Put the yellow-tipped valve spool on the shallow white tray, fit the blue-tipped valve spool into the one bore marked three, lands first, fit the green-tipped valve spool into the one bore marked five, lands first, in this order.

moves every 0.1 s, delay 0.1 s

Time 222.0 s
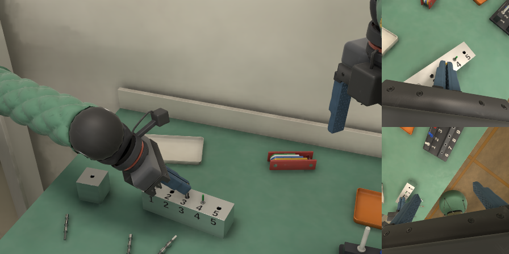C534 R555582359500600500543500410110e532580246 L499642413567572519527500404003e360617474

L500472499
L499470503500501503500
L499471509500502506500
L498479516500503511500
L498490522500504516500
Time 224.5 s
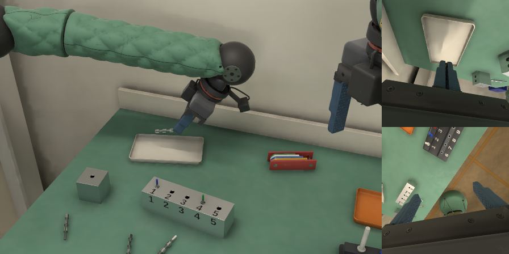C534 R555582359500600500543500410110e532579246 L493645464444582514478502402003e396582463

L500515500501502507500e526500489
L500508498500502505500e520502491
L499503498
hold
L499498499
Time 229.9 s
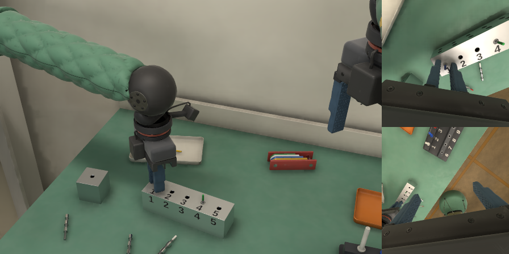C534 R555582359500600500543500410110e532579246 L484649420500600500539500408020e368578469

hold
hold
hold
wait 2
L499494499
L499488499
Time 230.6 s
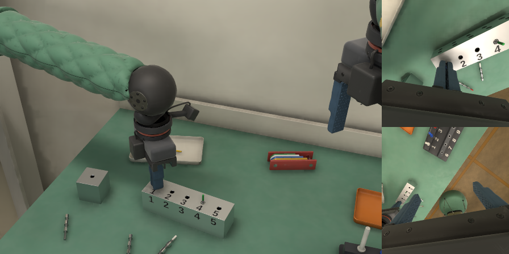C534 R555582359500600500543500410110e532579246 L484648420500600500539500408003e368578469

L499481499
L500476498
L500474498e504491497
L501473498e506490496
L506474496e511491496
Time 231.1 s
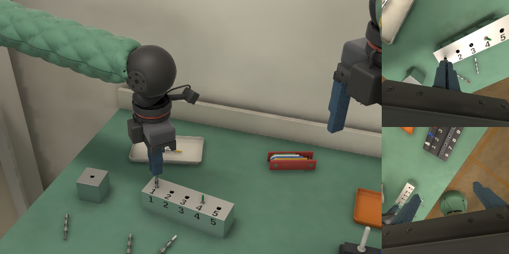C534 R555582359500600500543500410110e532579246 L484639420500600500539500408003e367575468

L513477492e519490494
L523486487
L529494484
L528501484
L522506487
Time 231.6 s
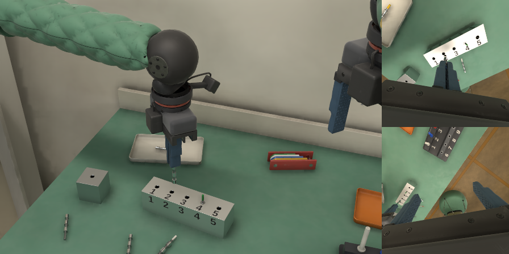C534 R555582359500600500543500410110e532580246 L495631415499600500539500408003e377570465

L511508492
L503507497
L499504499
hold
hold
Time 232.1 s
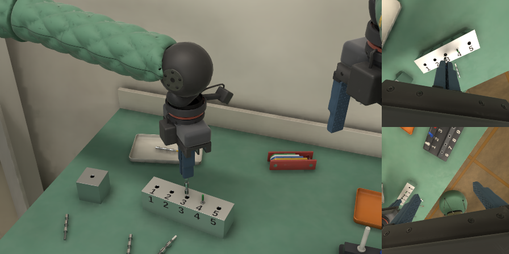C534 R555582359500600500543500410110e532579247 L499635413500600500539500408003e383570463

hold
L500499499
L500501499e507500498
L500503498
L499503498
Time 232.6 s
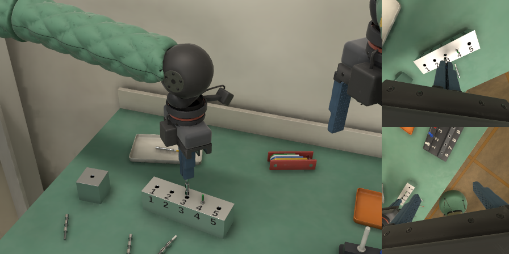C534 R555582359500600500543500410110e532579247 L499636413500600500539500408003e384570463

L499504498
L499504499
L500504499
L500504499
L500504498
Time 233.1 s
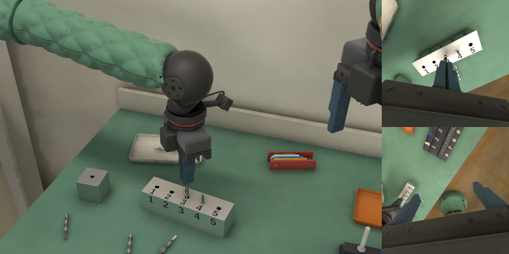C534 R555582359500600500543500410110e532579247 L499639413500600500539500408003e384571463

L499504498
L499504498
L499504499
L499504498
L499504498
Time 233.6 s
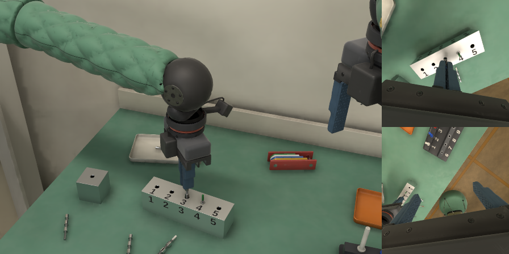C534 R555582359500600500543500410110e532579246 L499642413500600500539500408003e384572464

L500504498
L500504499
L500504499
L500505499
L499504499
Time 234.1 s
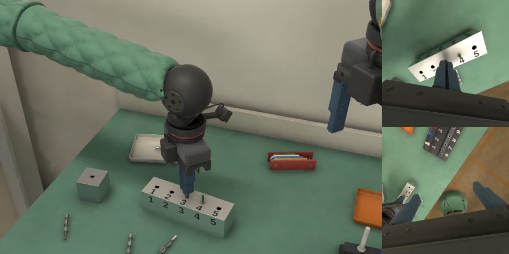C534 R555582359500600500543500410110e532579246 L499645413500600500539500408003e385574464

L499504498
L499504498e506501499
L499504499
L500503499
L500503499
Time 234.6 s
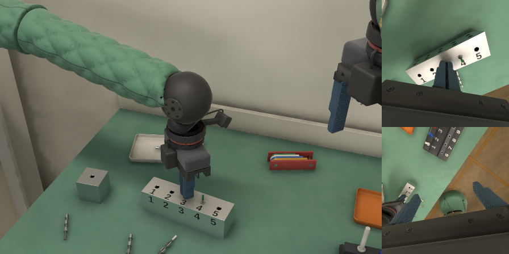C534 R555582359500600500543500410110e532579246 L499648412500600500539500408003e385574464

hold
hold
L500498499
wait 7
L499498499500500500517
hold
hold
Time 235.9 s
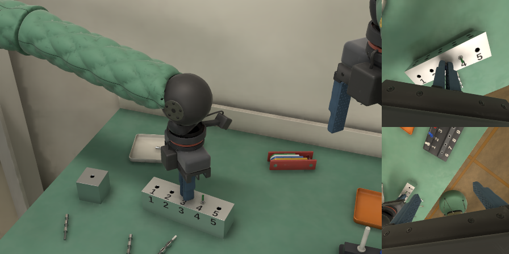C534 R555582359500600500543500410110e532579247 L499649413500600500539500408015e385575464

hold
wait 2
L500493498
L500487498
L503476497
L507470495
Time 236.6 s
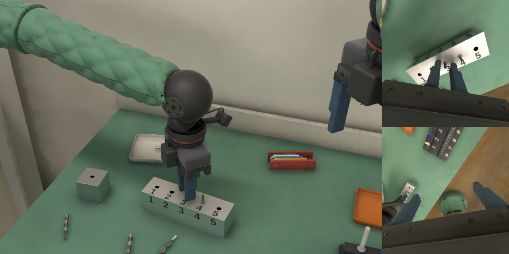C534 R555582359500600500543500410110e532579246 L499646412500600500539500408020e385574464

L515478491e520491491
L520492488e527494489
L515502492
L506505496
L500503499
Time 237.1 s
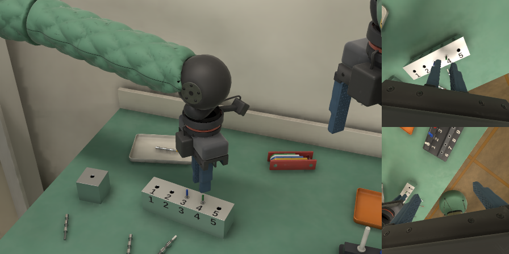C534 R555582359500600500543500410110e532580247 L507639409499600500539500408020e392569461

hold
hold
hold
hold
L500499499
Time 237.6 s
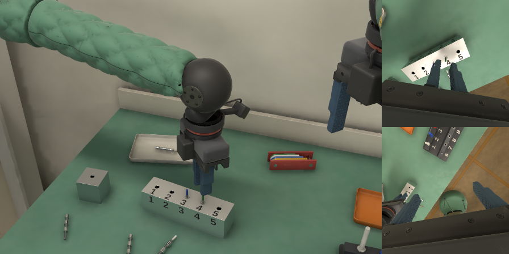C534 R555581359500600500543500410110e532579246 L507640409500600500539500408020e392570461

L500501499
L500505499
L499510499
L499516498
L500516498
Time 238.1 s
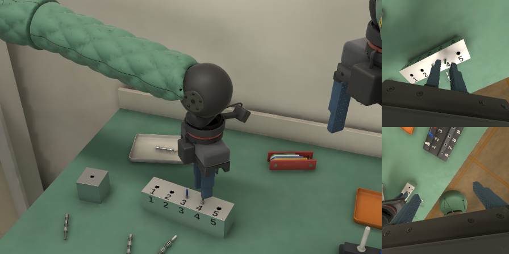C534 R555582359500600500543500410110e532579247 L507643409500600500539500408020e392571461

L500511499
L499505499
hold
hold
L500498499500500500480
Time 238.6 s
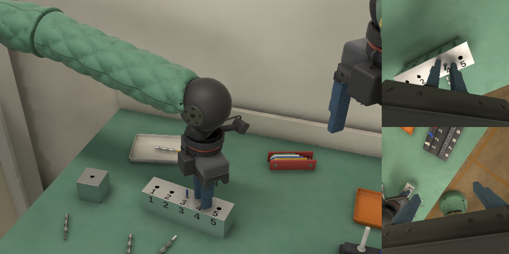C534 R555582359500600500543500410110e532579247 L507649409500600500539500408020e393574462

hold
hold
hold
hold
hold
L499494498
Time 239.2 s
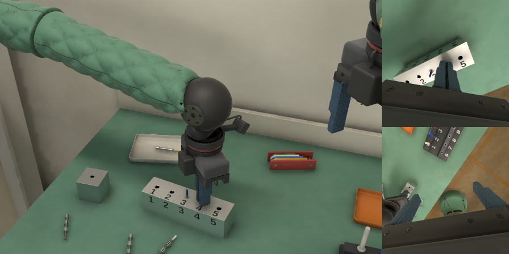C534 R555582359500600500543500410110e532579247 L507649409500600500539500408003e393574462

L499489498e505496497
L499481498
L499476499
L500474499
L501473498
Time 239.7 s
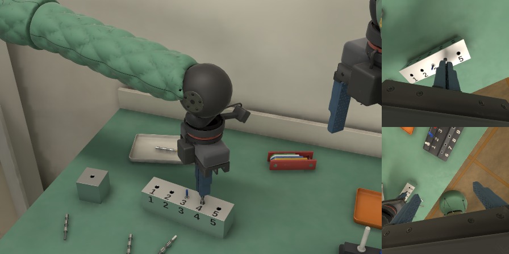C534 R555582359500600500543500410110e532579246 L507641409500600500539500408003e392571461

L506474496
L511478493e516491491
L517490490
L518501490
L511508493
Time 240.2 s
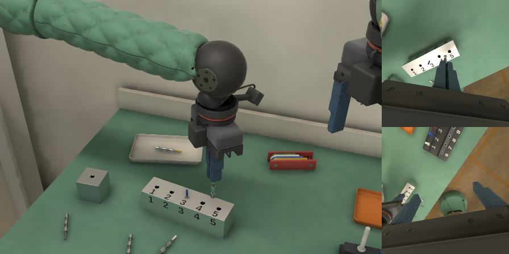C534 R555582359500600500543500410110e532579246 L513632406499600500539500408003e396566458

L504507497
hold
hold
L499498498
hold
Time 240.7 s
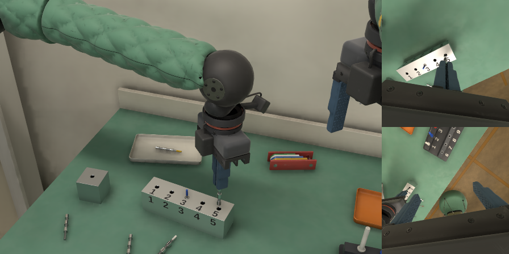C534 R555582359500600500543500410110e532579247 L514635405500600500539500408003e399567457

hold
hold
L499500499
L499502499
L499503499
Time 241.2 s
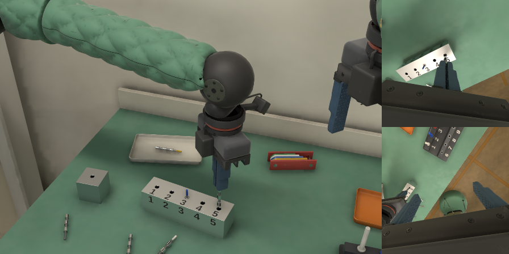C534 R555582359500600500543500410110e532579247 L515635405500600500539500408003e399567457

L500504499
L500504498
L500504498
L499504499
L499504499
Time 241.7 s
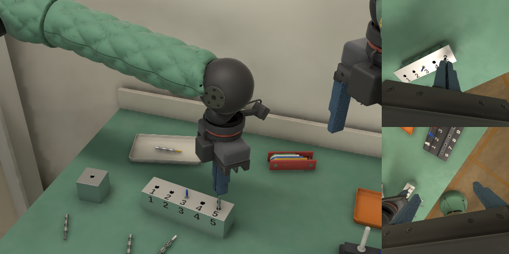C534 R555582359500600500543500410110e532579247 L515638405499600500539500408003e400569457

L499504499
L500504499
L500504498
L499505498e507503498
L499505499
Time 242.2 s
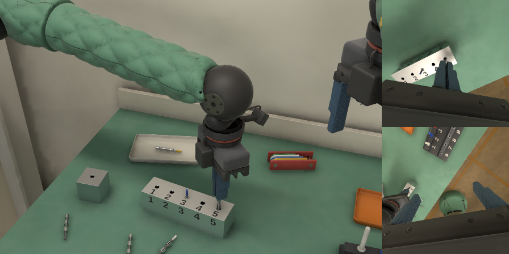C534 R555582359500600500543500410110e532579247 L515641405500600500539500408003e400570458

L499504499
L499504499
L500504499
L500504499
L499504498
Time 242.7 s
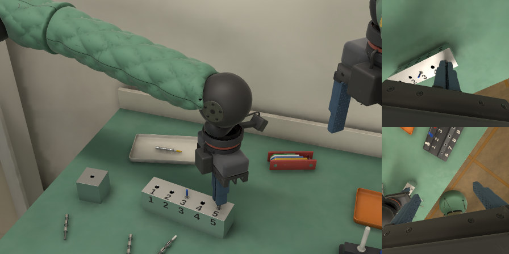C534 R555582359500600500543500410110e532579247 L515644405500600500539500408003e401571458

L499504498
L499504498
L499504499
L499504499
L499503499
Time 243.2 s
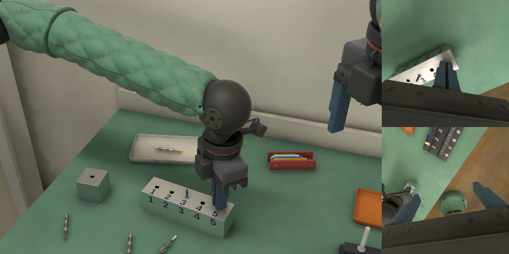C534 R555582359500600500543500410110e532579247 L515648405500600500539500408003e401572458

L499502498
hold
hold
L499498499
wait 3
L499498499500500500517
hold
hold
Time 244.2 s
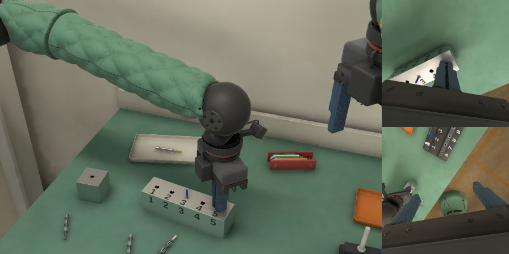C534 R555582359500600500543500410110e532579247 L514649405500600500539500408003e401573458

hold
hold
L500499498
hold
hold
L500493499
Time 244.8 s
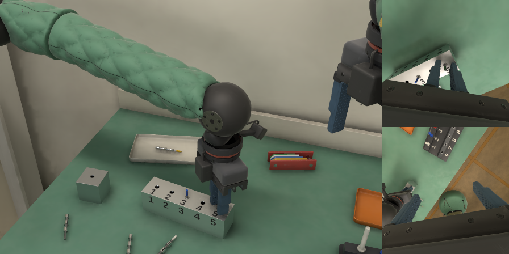C534 R555582359500600500543500410110e532579247 L514649405500600500539500408020e401573458

L499486499
L499473499
L498462498e502488495
L495455496e499483494
L492453495
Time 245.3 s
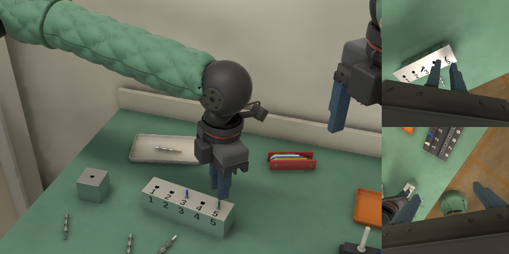C534 R555582359500600500543500410110e532579246 L514636405500600500539500408020e400569458

L491460495
L492468496
L493479497
L496486497
hold
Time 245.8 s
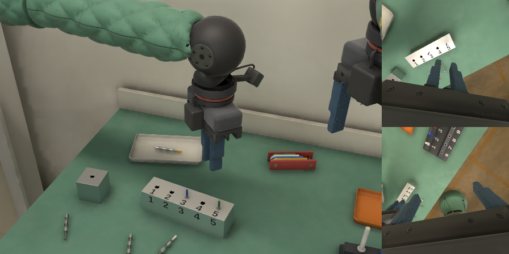C534 R555582359500600500543500410110e532579247 L510620403500600500539500408020e395563457

L499497498
hold
hold
hold
hold
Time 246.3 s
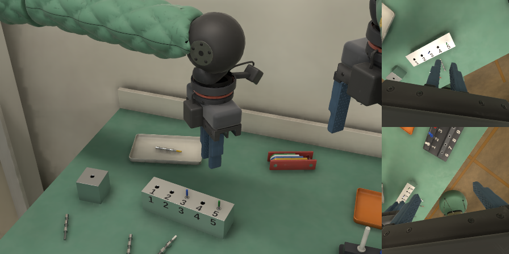C534 R555582359500600500543500410110e532579247 L510619403500600500539500408020e395562456

hold
hold
hold
hold
hold
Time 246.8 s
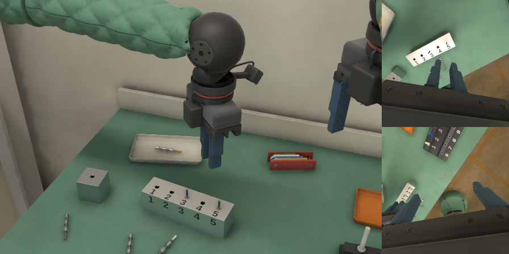C534 R555582359500600500543500410110e532579247 L510619403500600500539500408020e395562456

done
